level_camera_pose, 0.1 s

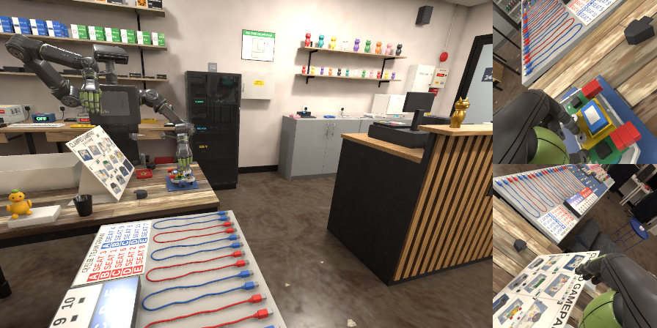R -710 137 1132, 0 100 0, 41 0 -91, 96, tips 15 -12 123, 21 106 124, 4 106 125, -13 107 122, -28 104 102. L -326 439 1153, 0 100 1, -31 -1 95, 11, tips 15 -29 124, 15 -66 125, 6 -44 74, -10 -40 66, -22 -39 60. Base. Camera 1244, 1 32 95, 100 -4 0
R322534533500600500541500409096t500500500i500500500m500500500r500500500l500500500 L418610538500600501469499595011t500500500i500500500m500500500r500500500l500500500 B500500500

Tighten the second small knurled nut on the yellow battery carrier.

R323534533500600500541500409096 L418610538500600501433499574001t500491498i501508498m500500497r500500497l501500497
